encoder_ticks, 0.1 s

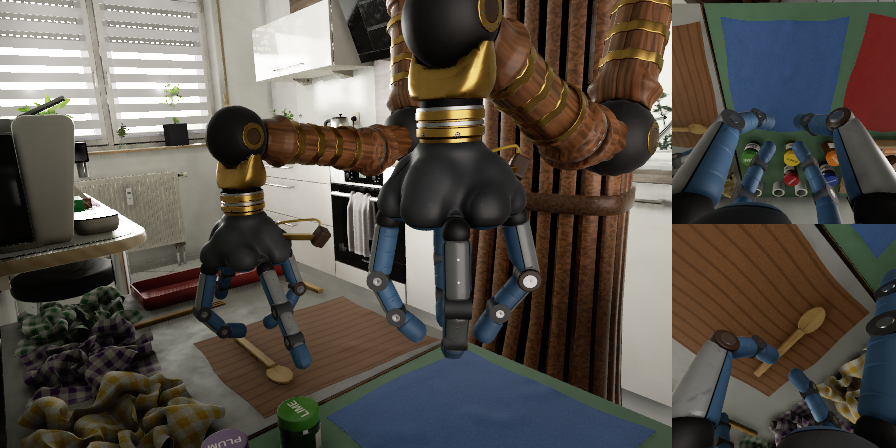R joints -43 20 43 84 -13 -98 13, 659 -120 805, 1 0 -100, 97 -23 1, 27, tips 0 -23 163, 146 0 158, 0 23 163, -146 0 157. L joints -5 16 -1 98 0 -114 -49, 645 193 898, 0 0 -100, -57 82 0, 44, tips 0 32 179, 31 0 179, 0 -32 179, -32 0 179. Torso joints 499. Base. Camera 1019 409 1100, -70 -68 -22, -69 72 -5
1557,2276,2535,3009,1900,931,2200,27,0,-23,163,146,0,158,0,23,163,-146,0,157,1992,2228,2038,3165,2049,756,1489,44,0,32,179,31,0,179,0,-32,179,-32,0,179,499,0,0,2048

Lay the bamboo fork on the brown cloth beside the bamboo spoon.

1556,2275,2550,3032,1895,911,2257,27,0,-23,163,146,0,158,0,23,163,-146,0,157,1992,2228,2038,3165,2048,756,1489,44,0,32,179,32,0,179,0,-31,179,-31,0,179,499,0,0,2048
